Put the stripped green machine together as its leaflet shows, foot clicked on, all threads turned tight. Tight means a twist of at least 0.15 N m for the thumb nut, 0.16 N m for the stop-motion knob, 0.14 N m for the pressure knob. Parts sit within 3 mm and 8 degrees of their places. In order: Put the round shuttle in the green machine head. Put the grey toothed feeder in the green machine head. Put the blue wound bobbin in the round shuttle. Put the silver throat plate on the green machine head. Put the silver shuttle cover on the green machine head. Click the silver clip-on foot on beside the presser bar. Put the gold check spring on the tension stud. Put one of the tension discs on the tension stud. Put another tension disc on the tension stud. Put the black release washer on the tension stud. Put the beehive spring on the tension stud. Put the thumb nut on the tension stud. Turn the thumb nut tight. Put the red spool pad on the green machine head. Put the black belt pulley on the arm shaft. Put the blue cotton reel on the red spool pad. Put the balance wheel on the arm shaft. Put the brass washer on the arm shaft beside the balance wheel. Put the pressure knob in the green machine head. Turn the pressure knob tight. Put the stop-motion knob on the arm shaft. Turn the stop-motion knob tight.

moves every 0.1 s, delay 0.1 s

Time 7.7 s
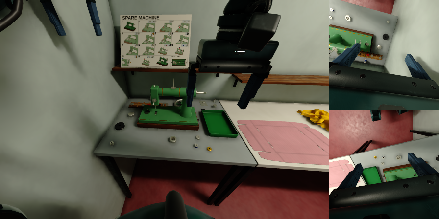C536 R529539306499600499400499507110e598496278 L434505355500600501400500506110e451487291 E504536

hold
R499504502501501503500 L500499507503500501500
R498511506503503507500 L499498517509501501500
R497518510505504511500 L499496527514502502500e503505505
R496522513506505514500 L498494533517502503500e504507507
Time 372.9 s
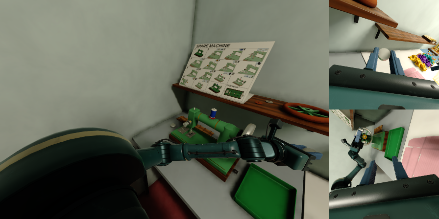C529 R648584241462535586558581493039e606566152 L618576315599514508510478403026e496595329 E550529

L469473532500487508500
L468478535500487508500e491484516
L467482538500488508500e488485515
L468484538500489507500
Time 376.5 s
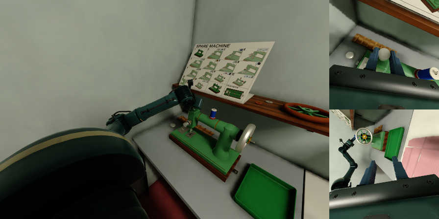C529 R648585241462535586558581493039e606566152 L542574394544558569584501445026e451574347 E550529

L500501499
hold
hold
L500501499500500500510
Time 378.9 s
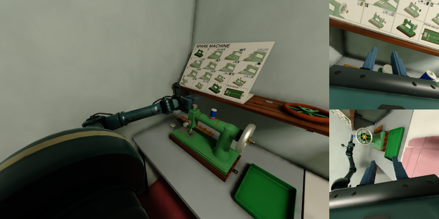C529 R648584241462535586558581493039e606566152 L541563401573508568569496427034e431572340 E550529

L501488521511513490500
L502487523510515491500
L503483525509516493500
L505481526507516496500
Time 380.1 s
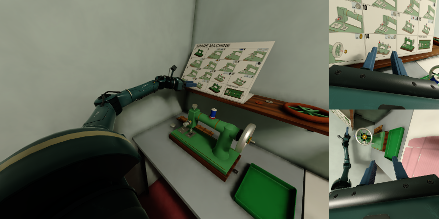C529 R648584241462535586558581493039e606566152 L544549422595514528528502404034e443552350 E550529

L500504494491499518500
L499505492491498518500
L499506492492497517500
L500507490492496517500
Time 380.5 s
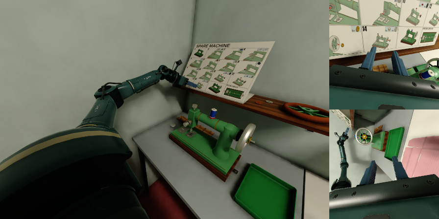C529 R648584241462535586558581493039e606566152 L544550420589538526529497404038e446544351 E550529

L499507489491496517500
L499507488491495517500
L499508487491495518500
L500509486492495518500
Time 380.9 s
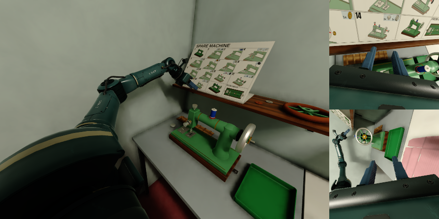C529 R648584241462535586558581493039e606566152 L543554414573564524538492408038e450538351 E550529

L499509486492495517500
L499509485492494516500
L499509484492494516500
L499510484492494517500
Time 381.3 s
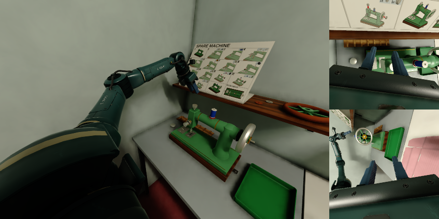C529 R648584241462535586558581493039e606566152 L543557408553582520547491412038e457533352 E550529

L499510484492494517500
L499510484492494517500
L499510484492494517500
L498510484492493516500
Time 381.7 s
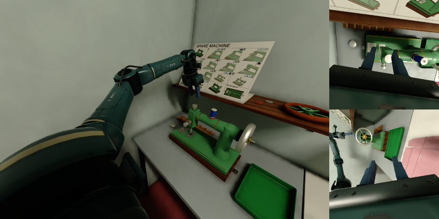C529 R648584241462535586558581493039e606566152 L543561402533593514555493417038e467529352 E550529

L498510484492493516500
L498510486492494515500
L499511488494495513500
L499514492496496509500
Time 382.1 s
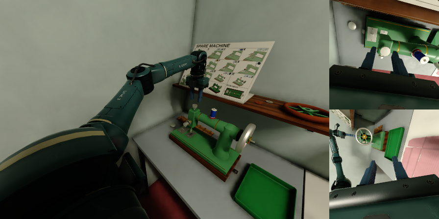C529 R648584241462535586558581493039e606566152 L542566395507600503565497424038e478527350 E550529

L499515496498498505500
L499511499
hold
hold
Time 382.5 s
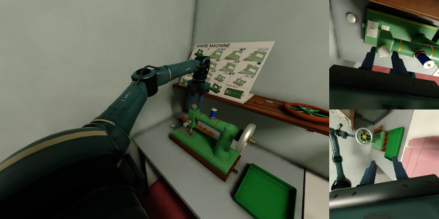C529 R648584241462535586558581493039e606566152 L542571393501600500567500426038e482529350 E550529

hold
hold
hold
L499505501499500500500
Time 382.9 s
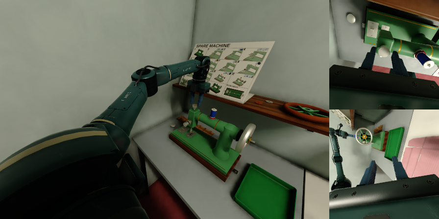C529 R648584241462535586558581493039e606566152 L542571393501600501567500426038e482529350 E550529

L499510502
L499511501499500500500
L500508500
L500505500
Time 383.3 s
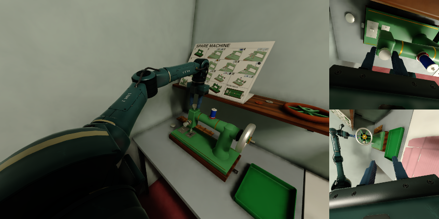C529 R648584241462535586558581493039e606566152 L542574394501600499567499426038e482530350 E550529

hold
hold
L500499500500500500478
hold
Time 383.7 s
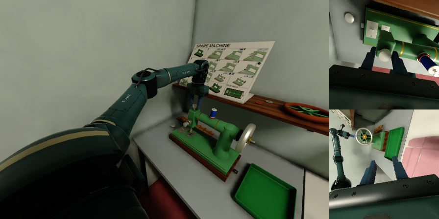C529 R648584241462535586558581493039e606566152 L542575394501600499567499426038e482531351 E550529

hold
hold
hold
hold
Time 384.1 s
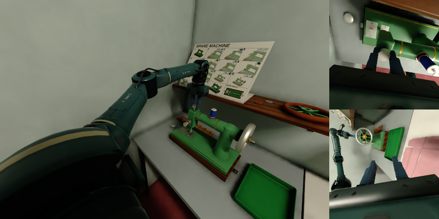C529 R648584241462535586558581493039e606566152 L542575394501600499567498426027e482531351 E550529

hold
hold
hold
L499501502
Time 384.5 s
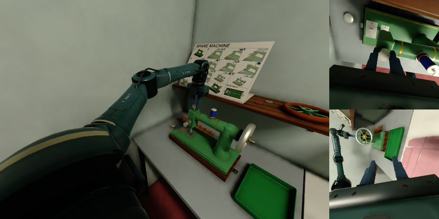C529 R648584241462535586558581493039e606566152 L542575394501600499567499426026e482531351 E550529

hold
L499502502e499496499
Le498497499
hold
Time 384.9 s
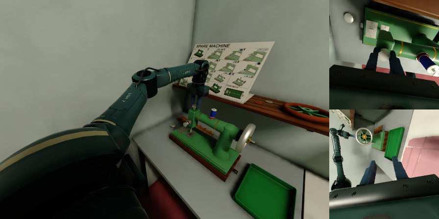C529 R648584241462535586558581493039e606566152 L542575394501600499567498426026e482530351 E550529

hold
L498502501500523500500
L498503501500546499500
L498503501500556499500
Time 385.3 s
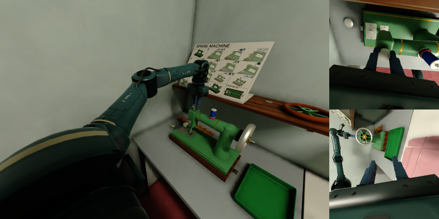C529 R648584241462535586558581493039e606566152 L542575394501600499549499413026e482530351 E550529

L498503501500557499500
L498503501500558500500
L498503501500558500500
L498503501500558499500
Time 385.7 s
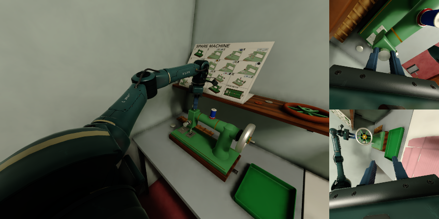C529 R648584241462535586558581493039e606566152 L542575393501600499479499402026e481531351 E550529

L498503501500555499500
L498503502500542500500
L498503502500529500500
L498503502500521500500
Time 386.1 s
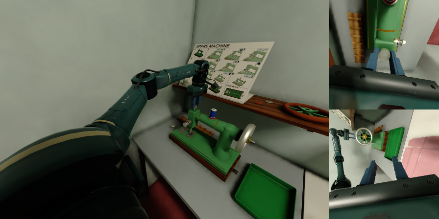C529 R648584241462535586558581493039e606566152 L542575393501600499416500446026e481532351 E550529

L498503502500519500500
L498503502500519500500
L498503502500522499500
L498503502500535499500e497498500
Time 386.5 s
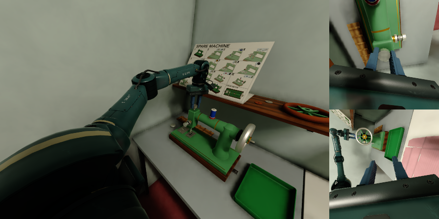C529 R648584241462535586558581493039e606566152 L542575393501600499404500473026e481532351 E550529

L497503502500549499500
L497503502500556499500
L498503503500554499510
L498503503500535499508
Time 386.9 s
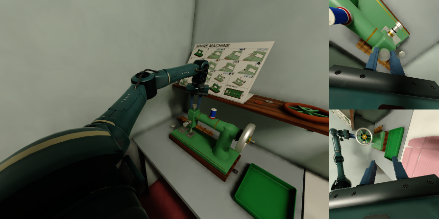C529 R648584241462535586558581493039e606566152 L542575393501600499405501531026e481532351 E550529

L499502501
L500500499500502500500
L500500500500496500500
L500500500500477500500
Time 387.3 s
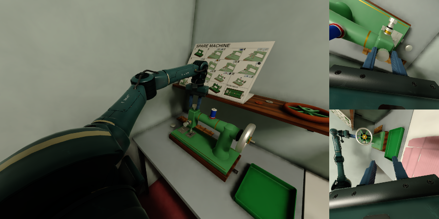C529 R648584241462535586558581493039e606566152 L541576394501600499419501558034e480532351 E550529

L500500500500456501500
L500500500500445501500
L500500500500443501500
L500500500500442501500
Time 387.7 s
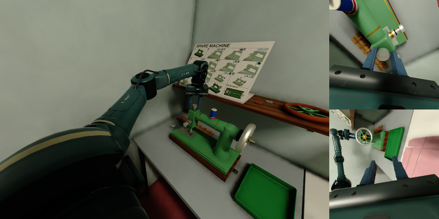C529 R648584241462535586558581493039e606566152 L541576394501600499400501499034e481532351 E550529

L500499500500443501500
L501499500500443501500e500494498
L500500500500443500500
L500500500500442500500
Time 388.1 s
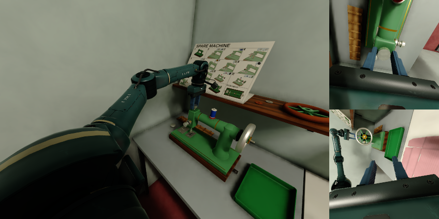C529 R648584241462535586558581493039e606566152 L541576394501600499434500425034e481532351 E550529

L500501501500443501500
L501500501500442501500
L500500500500443501500
L499499500500443501500
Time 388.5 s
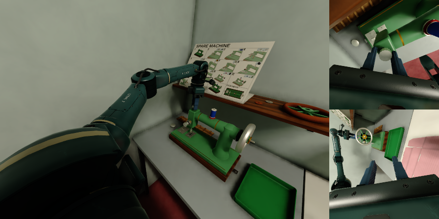C529 R648584241462535586558581493039e606566152 L541576394501600499512499401034e481531351 E550529

L500500500500442501500
L501500500500443501500
L500500500500443501500
L500500500500443501500
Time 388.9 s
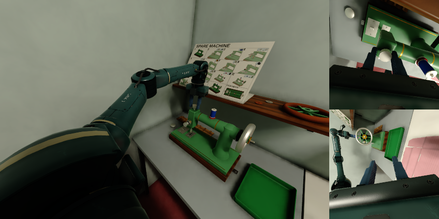C529 R648584241462535586558581493039e606566152 L541576394501600499582498442034e481531351 E550529

L500500500500443501500
L500500500500442501500e500495499
L500500500500442501500
L500500500500442501500
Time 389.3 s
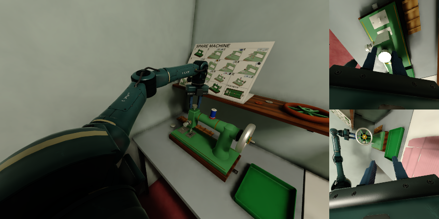C529 R648584241462535586558581493039e606566152 L541576394501600499598499521034e481530350 E550529

L500500500500442501500
L500500500500442501500
L500500500500442501500
L500500500500442501500
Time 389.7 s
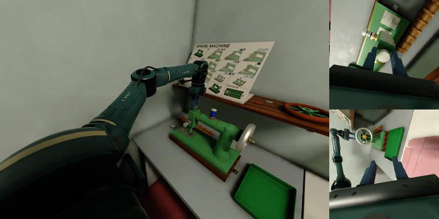C529 R648585241462535586558581493039e606566152 L541576394501600499558500581034e481529350 E550529

L500499500500446501486
L500500500500466501500
L500500500500492500500
L500500502500522499500
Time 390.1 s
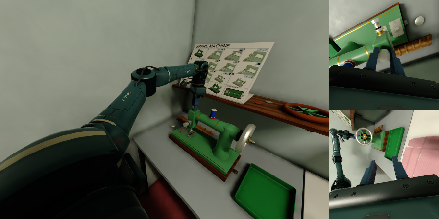C529 R648585241462535586558581493039e606566152 L542576394501600499491501600027e481528350 E550529

L500500502500545499500
L500500502500555499493
L500500502500558499504e501499499
L500500501500559499500
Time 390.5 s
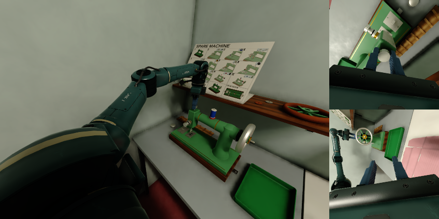C529 R648585241462535586558581493039e606566152 L541576394501600499541501591027e481529350 E550529

L500500501500558499500
L500500501500557498500
L500500501500554498500
L499500500500542499500
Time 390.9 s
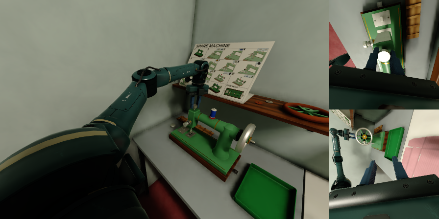C529 R648584241462535586558581493039e606566152 L542576394501600499598500520027e482529350 E550529

L499500500500529499500
L499500500500521499500
L498500500500519499500
L498500500500519499500
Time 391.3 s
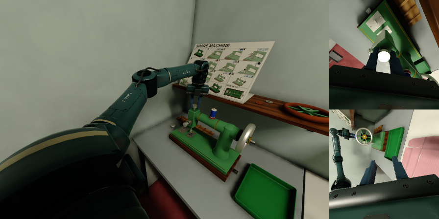C529 R648584241462535586558581493039e606566152 L542576394501600499597499478027e482530350 E550529

L498500500500518499500
L498500500500519499500
L498500500500519500500
L498500500499519500500
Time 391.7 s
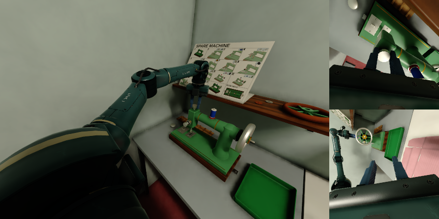C529 R648584241462535586558581493039e606566152 L542576394501600500587499452027e481530351 E550529

L497500501499518500500
L497500501500518500500
L497500501500521499500
L497500501500534499500
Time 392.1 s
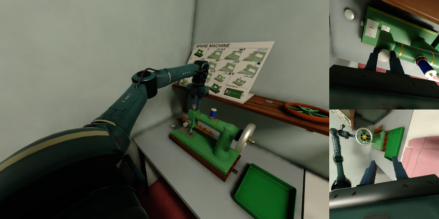C529 R648584241462535586558581493039e606566152 L542576394501600499573499432027e481531351 E550529

L497500501500546499500
L497500501499540500500
L497500501499527500500
L497500502500520500500
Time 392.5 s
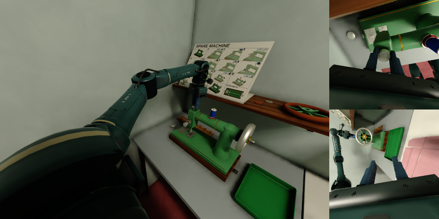C529 R648584241462535586558581493039e606566152 L542576394501600499523499403027e481531351 E550529

L496500502500519500500
L496500502500518500500e498497500
L496500502500521500500
L497500502500534500500
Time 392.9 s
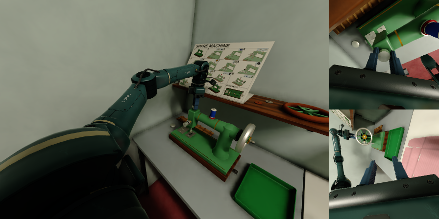C529 R648584241462535586558581493039e606566152 L542576393501600499499499400027e481531351 E550529

L497500502500546500500
L497500503500539500500
L497500503500528500500
L497500503500520500500
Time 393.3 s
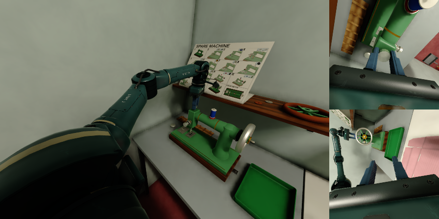C529 R648585241462535586558581493039e606566152 L542576393501600499443500418027e481532351 E550529

L497500503500519500500
L497500504500518500500
L497500504500521500500
L497500504500534499500
